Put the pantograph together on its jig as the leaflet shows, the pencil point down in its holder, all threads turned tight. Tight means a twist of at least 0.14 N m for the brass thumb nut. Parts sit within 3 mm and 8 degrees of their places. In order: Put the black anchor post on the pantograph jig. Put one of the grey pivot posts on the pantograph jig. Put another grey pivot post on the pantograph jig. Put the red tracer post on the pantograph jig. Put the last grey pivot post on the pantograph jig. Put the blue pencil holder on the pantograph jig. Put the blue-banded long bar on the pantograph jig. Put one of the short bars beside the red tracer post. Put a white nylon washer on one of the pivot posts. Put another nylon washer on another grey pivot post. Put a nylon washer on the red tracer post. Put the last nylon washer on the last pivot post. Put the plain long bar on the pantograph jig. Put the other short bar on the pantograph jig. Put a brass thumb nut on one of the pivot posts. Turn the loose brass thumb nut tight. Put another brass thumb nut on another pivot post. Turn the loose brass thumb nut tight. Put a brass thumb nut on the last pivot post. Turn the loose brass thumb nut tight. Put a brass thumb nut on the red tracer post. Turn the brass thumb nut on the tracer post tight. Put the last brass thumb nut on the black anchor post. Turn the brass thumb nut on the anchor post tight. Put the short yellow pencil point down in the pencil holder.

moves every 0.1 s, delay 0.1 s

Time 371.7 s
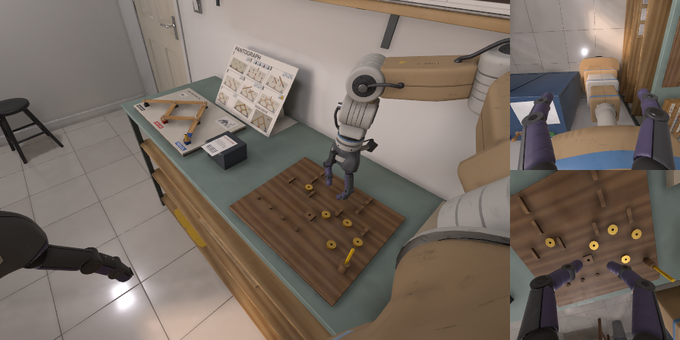C542 R552625365500600500532500405036t500473646i500526647e589536334 L445572269500600499576500565126t500575646i500426647e410497229 E460542

hold
hold
hold
R501509498
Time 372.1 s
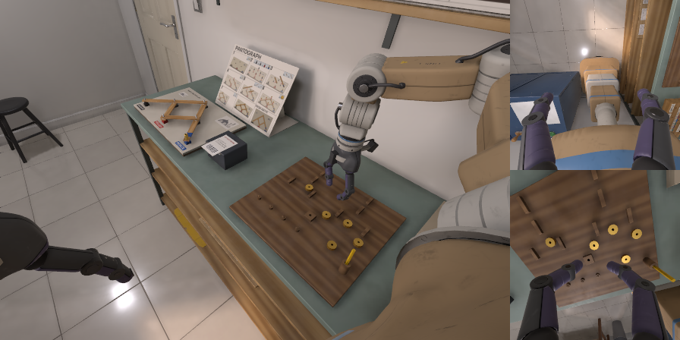C542 R552625365500600500532500405036t500473646i500526647e590536333 L446572268500600499576500565126t500575646i500426647e410497228 E460542

R500521499
R499535500500501500500
R500543500e490518507 Le501500501
R501538499501501501500
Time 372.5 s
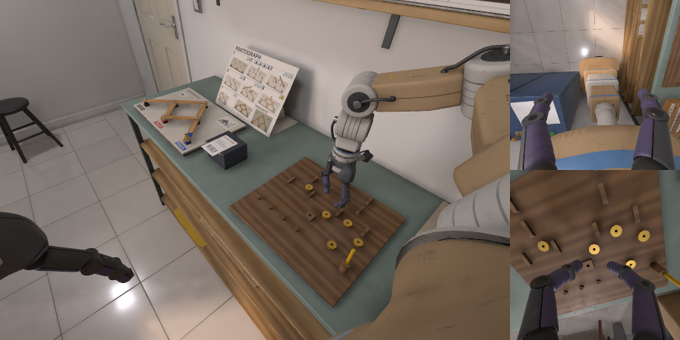C542 R552638365500600499531499405036t500473646i500526647e587540335 L446572268500600499576500565126t500575646i500426647e410497228 E460542

R501527499
R500512499
hold
hold
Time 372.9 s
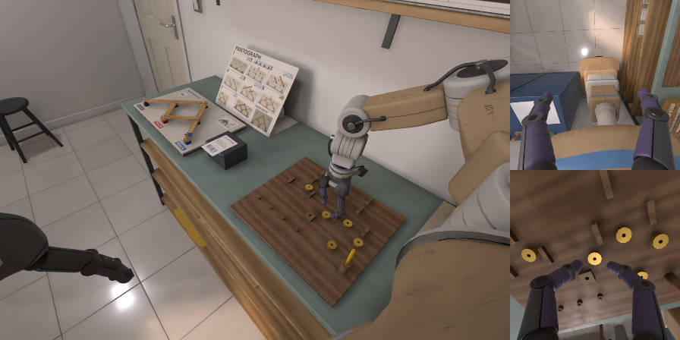C542 R552646365499600500531500405036t500473646i500526647e585544336 L446572268500600499576500565126t500575646i500426647e410497228 E460542

hold
R499507499
R499515499500500499500
R500516499
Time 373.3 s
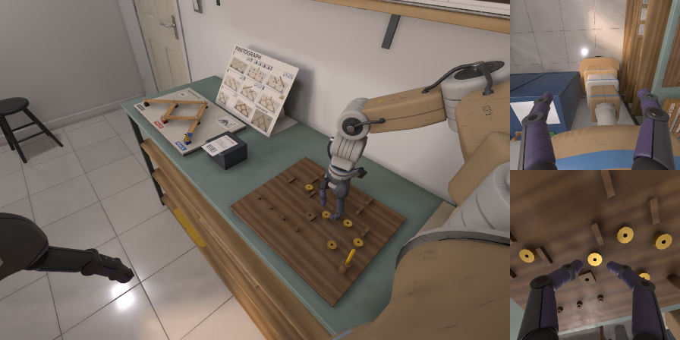C542 R552650366500600500531500405036t500473646i500526647e584545337 L446572268500600499576500565126t500575646i500426647e410497228 E460542

R500512499
R500506499
hold
hold
